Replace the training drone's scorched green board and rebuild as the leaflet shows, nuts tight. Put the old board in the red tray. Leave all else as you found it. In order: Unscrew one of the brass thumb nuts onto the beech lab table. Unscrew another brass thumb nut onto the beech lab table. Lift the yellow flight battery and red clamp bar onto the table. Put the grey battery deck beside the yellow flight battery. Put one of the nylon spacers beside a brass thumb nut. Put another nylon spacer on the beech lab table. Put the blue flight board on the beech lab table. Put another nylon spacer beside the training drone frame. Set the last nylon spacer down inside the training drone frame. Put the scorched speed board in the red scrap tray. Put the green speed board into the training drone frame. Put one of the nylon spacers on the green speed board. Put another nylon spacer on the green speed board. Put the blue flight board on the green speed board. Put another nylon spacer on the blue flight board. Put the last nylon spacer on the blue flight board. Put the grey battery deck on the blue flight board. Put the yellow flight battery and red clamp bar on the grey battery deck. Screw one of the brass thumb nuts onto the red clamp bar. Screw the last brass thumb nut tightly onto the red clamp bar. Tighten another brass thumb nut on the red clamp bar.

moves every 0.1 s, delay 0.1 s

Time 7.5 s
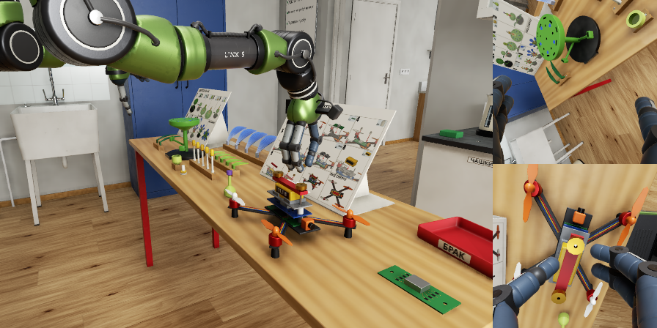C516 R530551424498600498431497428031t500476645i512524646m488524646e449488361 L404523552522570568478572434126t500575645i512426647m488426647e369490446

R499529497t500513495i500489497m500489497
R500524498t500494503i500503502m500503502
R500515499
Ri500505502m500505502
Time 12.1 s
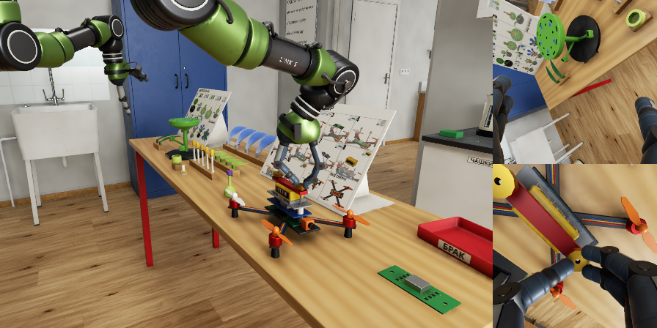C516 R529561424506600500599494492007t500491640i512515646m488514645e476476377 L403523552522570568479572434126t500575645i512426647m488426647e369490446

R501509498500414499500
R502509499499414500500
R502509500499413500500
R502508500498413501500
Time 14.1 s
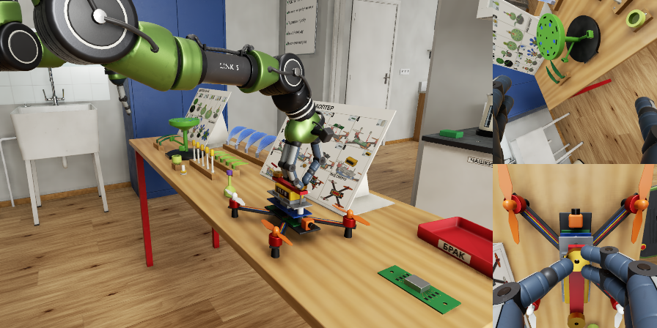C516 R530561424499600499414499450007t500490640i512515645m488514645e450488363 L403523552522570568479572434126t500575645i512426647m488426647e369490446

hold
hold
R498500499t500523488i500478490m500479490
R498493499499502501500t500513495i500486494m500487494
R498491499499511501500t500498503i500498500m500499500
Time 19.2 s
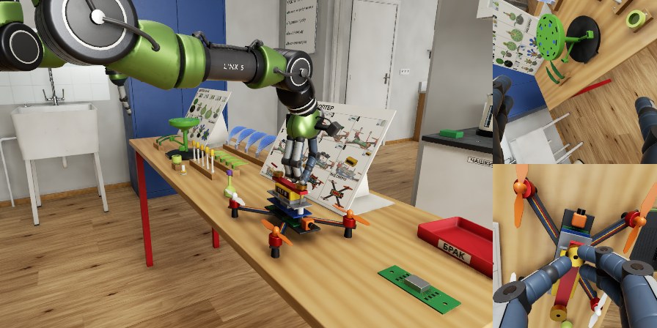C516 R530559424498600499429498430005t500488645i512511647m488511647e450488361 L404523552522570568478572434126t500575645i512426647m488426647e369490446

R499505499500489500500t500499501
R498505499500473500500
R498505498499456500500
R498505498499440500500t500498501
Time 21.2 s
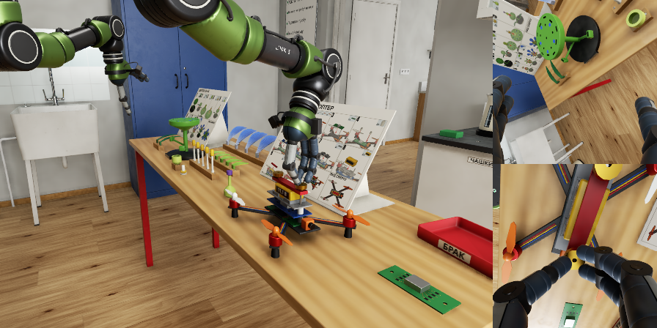C516 R529559424504600507559492581005t500488645i512510647m488511646e474474383 L403523552522570568479572434126t500575645i512426647m488426647e369490446

R502506498496417500500
R501506498496417499500
R501506499497417498500
R500506499498417498500t500498503
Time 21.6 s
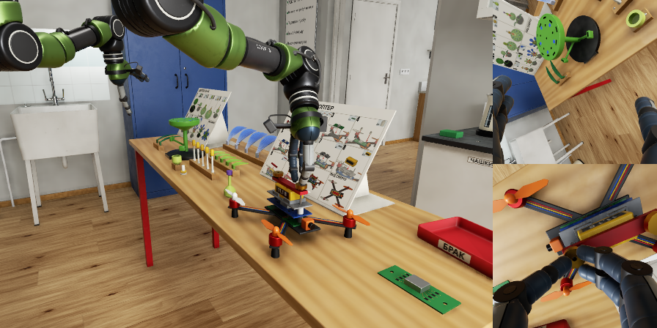C516 R530559424498600505478495598005t500488645i512510647m488511646e467478381 L404523552522570568478572434126t500575645i512426647m488426647e369490446

R500506499499417498500
R499506499500417498500
R499506499500417499500
R498506499500420499500t500496502
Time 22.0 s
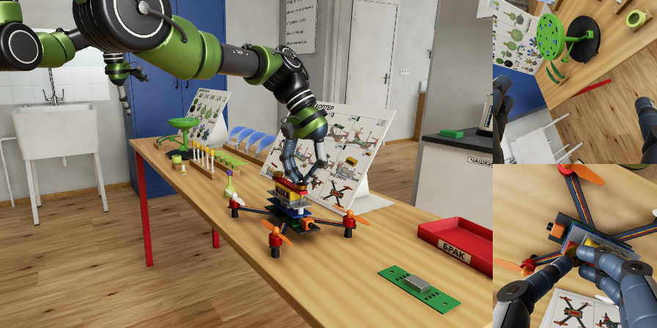C516 R530559424497600501412497548004t500490646i512510647m488511646e457484372 L403523552522570568478572434126t500575645i512426647m488426647e369490446

R498506499501424499500t500496501
R499506499501433499500t500496501
R500506499502453498500t500496501
hold
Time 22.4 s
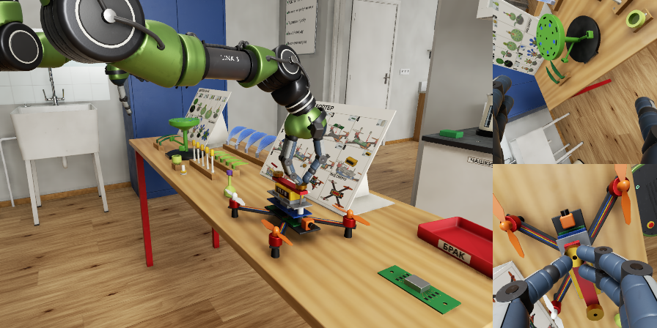C516 R530559424497600498404496471004t500489646i512510647m488511646e451487364 L404523552522570568478572434126t500575645i512426647m488426647e369490446

R499505499501488499500
Rt500494502
hold
Rt500493502
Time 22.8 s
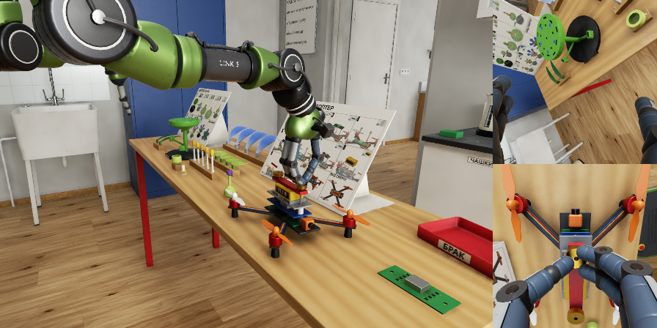C516 R530559424499600499414499449003t500490645i512510647m488511646e450488362 L404523552522570568478572434126t500575645i512426647m488426647e369490446

hold
R499504499t500493502
R499500499500500501500t500492502i500501500
R499496499500505501500t500492503
R499495498500519501500
R500495498500535501500t500499501
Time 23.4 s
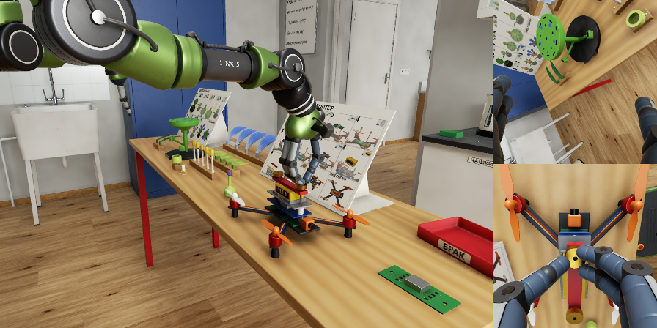C516 R530559424498600499412498453010t500483647i512511646m488510646e449488362 L404523552522570568478572434126t500575645i512426647m488426647e369490446

R499496498500553500500t500504498
R499497498500565500500t500505498
R500498499500575499500t500504499
R501498499499580499500
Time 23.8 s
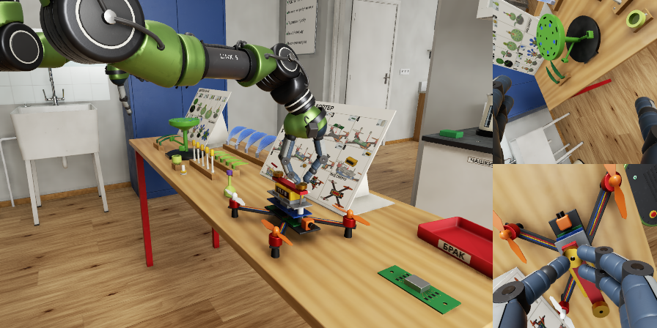C516 R529558423496600500400496500007t500487646i512511646m488510646e451487365 L404523552522570568478572434126t500575645i512426647m488426647e369490446

R502499499499583499500
R502498499499585500500
R501498498501585501500
R499498498502586501500
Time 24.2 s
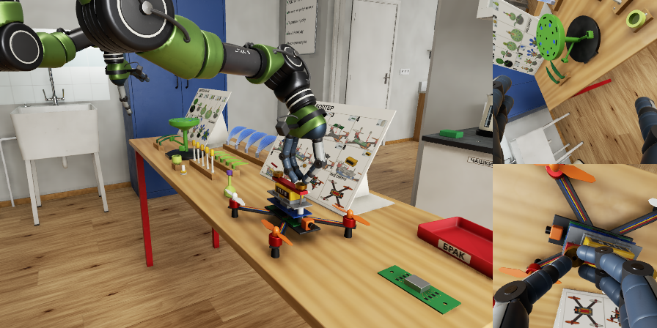C516 R530558424498600504443495582005t500488646i512511646m488510646e461482376 L404523552522570568478572434126t500575645i512426647m488426647e369490446

R498498497503586501500
R498498497503586501500
R497498497503585501500
R497499498502585501500
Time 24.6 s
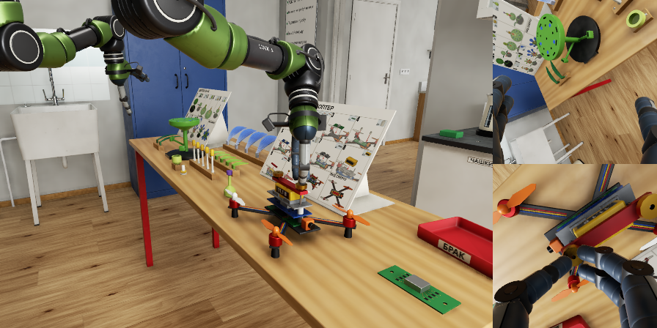C516 R530558424503600508517491598005t500488646i512511646m488510646e468478380 L404523552522570568478572434126t500575645i512426647m488426647e369490445

R497499499501585502500
R498499499501585502500
R498498500501585503500
R498499500501585504500
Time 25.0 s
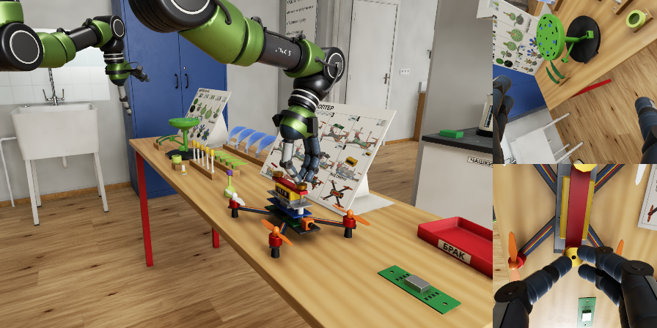C516 R530558424510599504586490549005t500488646i512511646m488510646e473476380 L404523552522570568478572434126t500575645i512426647m488426647e369490445

R498499500501586505500
R499499500502586506500
R499499500503586506500
R500498500504585505500
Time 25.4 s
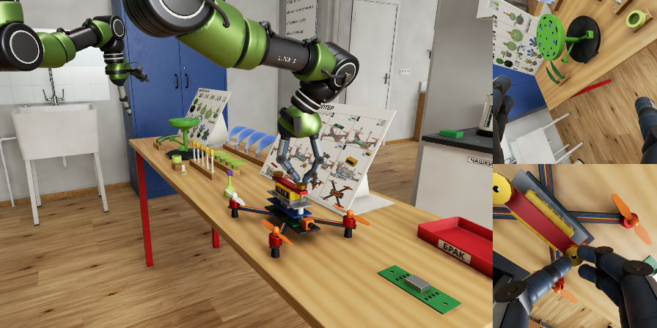C516 R530558424506600497589493454005t500488646i512511646m488510646e471479373 L404523552522570568478572434126t500575645i512426647m488426647e369490445

R499499500504585503500
R499499500503586501500
R499499500502586500500
R500498500502585499500
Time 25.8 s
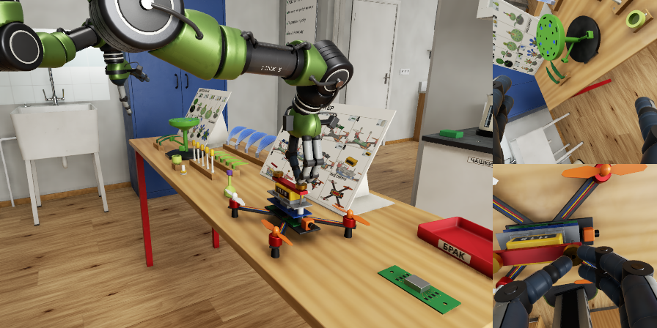C516 R530558423500600495532495405005t500488646i512511646m488510646e464483367 L404523552522570568478572434126t500575645i512426647m488426647e369490445

R500498501502581498500
R501498501502576497500
R501500502502563497500
R502504501502542497500
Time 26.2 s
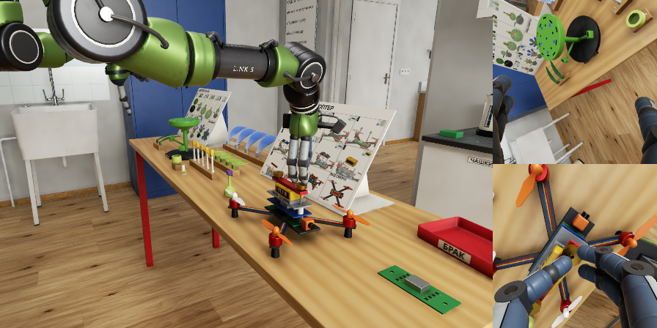C516 R530558423497600496451495413005t500488646i512511646m488510646e453487362 L404523552522570568478572434126t500575645i512426647m488426647e369490446

R501506501502520498500
R500506500501503498500
R499504499500486499500
R498504499500466500500
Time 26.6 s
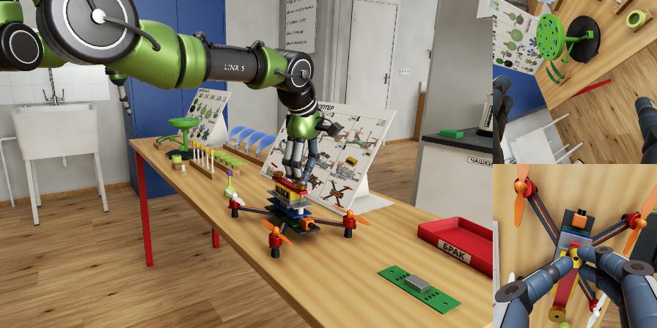C516 R530559424498600499431498428004t500490645i512511646m488510646e450488362 L404523552522570568478572434126t500575645i512426647m488426647e369490446

R498504499500449500500
R497504499500434501500t500498501
R497504499500425501500
R497504499500420501500t500498501
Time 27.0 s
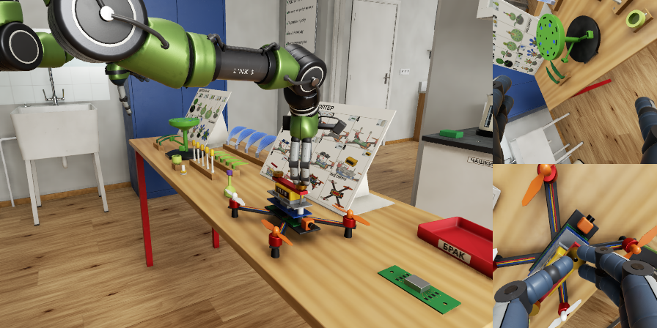C516 R530559424500600497473497404004t500489645i512511646m488510646e453487362 L404523552522570568478572434126t500575645i512426647m488426647e369490446

R497504499501417501500t500498501
R497503499501416501500
R497503499500416500500m500501501
R497503499499417500500
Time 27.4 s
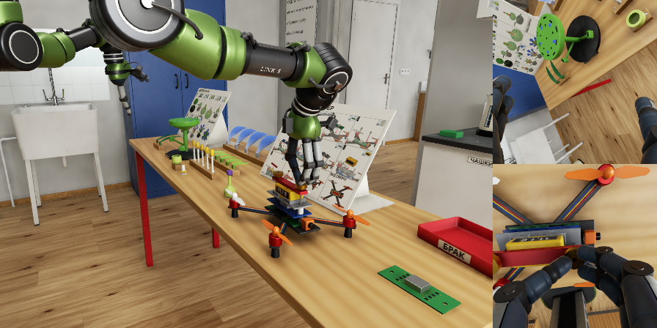C516 R530559424504600497562495422005t500488645i512511646m488509646e467482369 L403523552522570568478572434126t500575645i512426647m488426647e369490446

R497503498499417499500m500502501
R497503498499417499500
R498503497499417499500
R498503497499417500500m500502501
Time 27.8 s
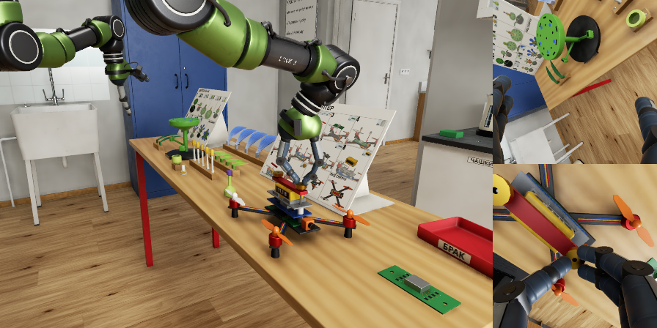C516 R530559424507600500599493485005t500488645i512511646m488510646e474477375 L403523552522570568478572434126t500575645i512426647m488426647e369490446

R499503496499417500500
R499503497499416501500m500502501
R500503497499416501500
R500503497498416501500
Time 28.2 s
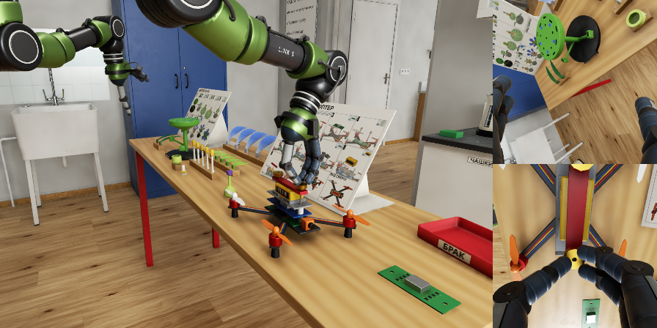C516 R530559424506600505576492564006t500488645i512511646m488510646e476474381 L403523552522570568478572434126t500575645i512426647m488426647e369490446

R500503497497417501500t500500501
R500503498496417500500m500502501
R500503498495417500500
R500503499496416499500
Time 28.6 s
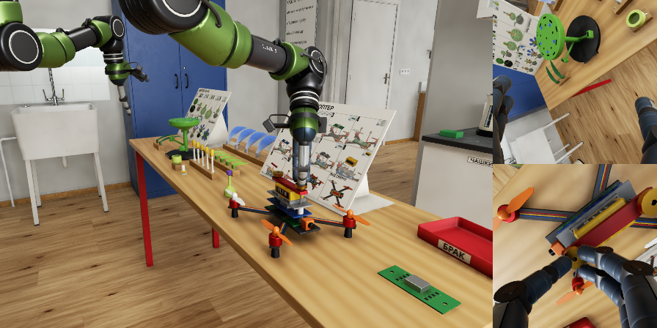C516 R530559424501600506502493600006t500488646i512511646m488511647e470476382 L403523552522570568478572434126t500575645i512426647m488426647e369490446

R500503499496416499500
R500503499497416498500
R500503499498417498500
R500503499499417499500
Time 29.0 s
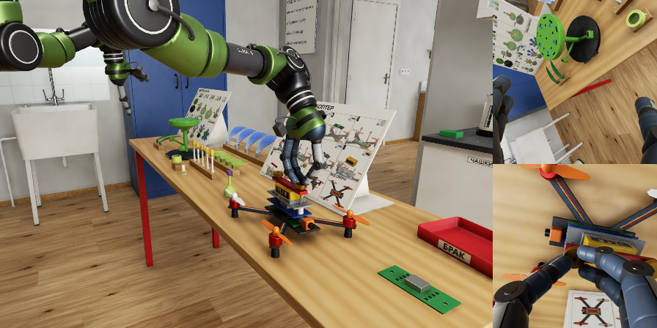C516 R530559424497600502426496567006t500488646i512511646m488510646e460482376 L404523552522570568478572434126t500575645i512426647m488426647e369490446

R500503499500418499500i500499500
R500503499500421499500m500502502
R500503499501426498500
R500503499501440498500
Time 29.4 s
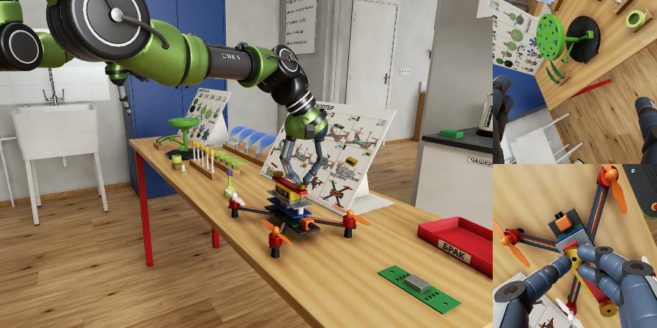C516 R530559424496600499401496490005t500488646i512511647m488510647e452487366 L404523552522570568478572434126t500575645i512426647m488426647e369490446

R501503499501461498500t500501500
hold
hold
Rm500503501
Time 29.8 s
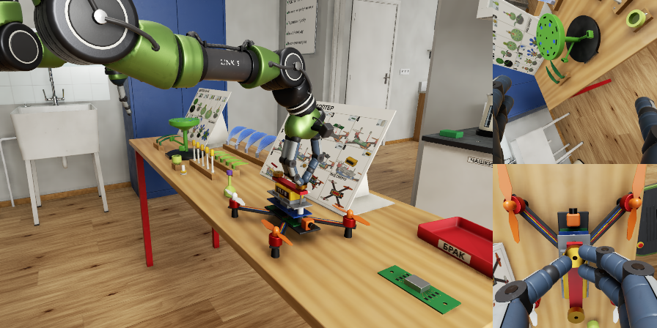C516 R530559424498600499413497450006t500489646i512513647m488510647e450488363 L403523552522570568479572434126t500575645i512426647m488426647e369490446

Ri500497499
R500503498
R500501498i500496499
R500497498i500495499
R500495498500509500500i500495498
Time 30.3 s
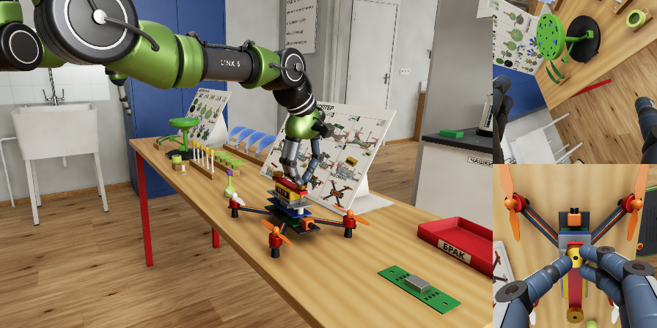C516 R530559424498600499414498450006t500489646i512513647m488511647e450488362 L404523552522570568478572434126t500575645i512426647m488426647e369490446

R500494498500524500500i500495498
R499495498500543500500m500501500
R499497498500559500500i500501500m500499499
R499498498500570499500i500502501m500498499
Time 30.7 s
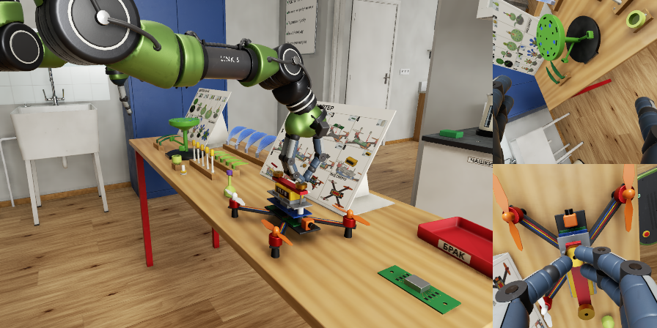C516 R530558424497600499404496473005t500489646i512508646m488512647e450488363 L404523552522570568478572434126t500575645i512426647m488426647e369490446

R501498499500577499500
R501499499499581499500
R502499499499582499500
R501498498500583500500
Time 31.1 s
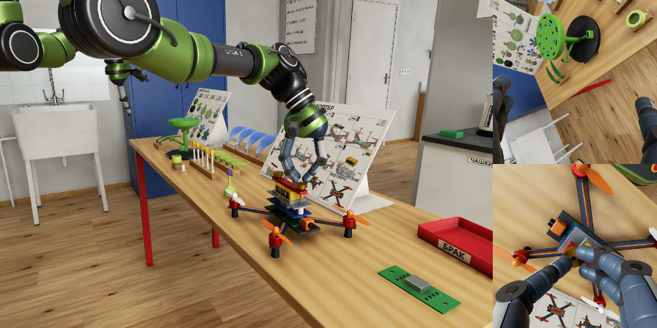C516 R530558423497600503418496557005t500489646i512510647m488511647e457484372 L404523552522570568478572434126t500575645i512426647m488426647e369490446

R500498498501583501500
R499498498502583502500
R498498497503583502500
R498498497503583502500
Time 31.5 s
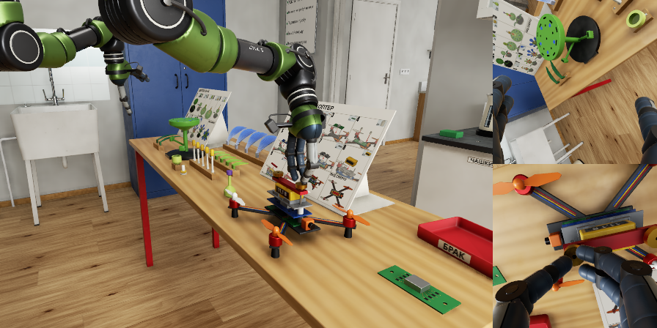C516 R530558424500600507479494598005t500489646i512510647m488511647e464480379 L404523552522570568478572434126t500575645i512426647m488426647e369490446

R497498498503582501500
R497499498502582501500
R497499499501582501500
R498499499500583502500
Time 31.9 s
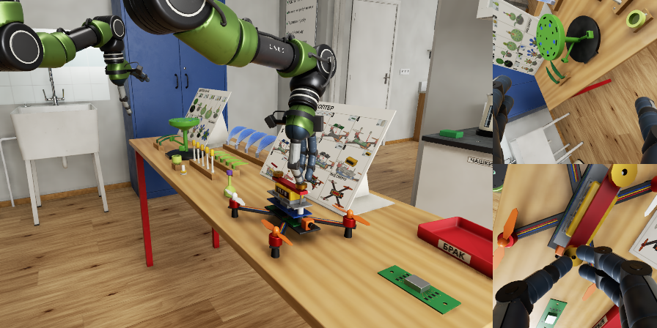C516 R530558423507599507560490579005t500489646i512510647m488511647e471476381 L404523552522570568478572434126t500575645i512426647m488426647e369490445

R499498500500583503500
R499498500500583504500
R499499500501583504500
R499499500502583505500
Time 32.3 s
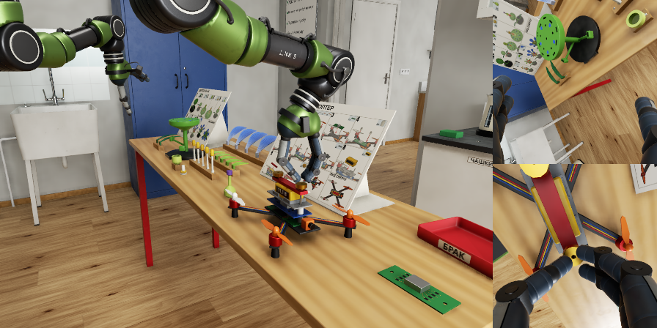C516 R530557424509600499600491496005t500489646i512510647m488511647e474477377 L404523552522570568478572434126t500575645i512426647m488426647e369490445

R499499499503583505500
R499500500504572505500
R498505500503549504500
R499507500502525502500
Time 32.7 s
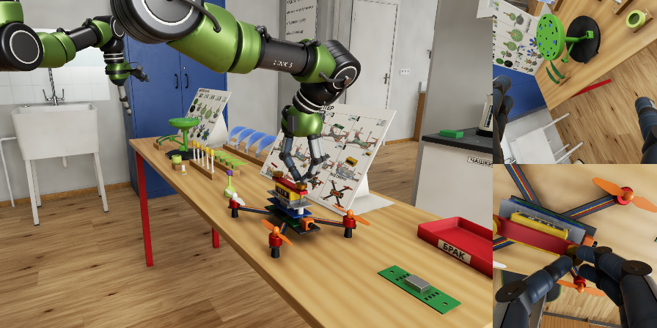C516 R530558424503600497573496432005t500489646i512510647m488511647e469480371 L404523552522570568478572434126t500575645i512426647m488426647e369490445

R499506499501505501500
R499504499500485499500
R499503499500462498500t500500499
R499503499499442497500
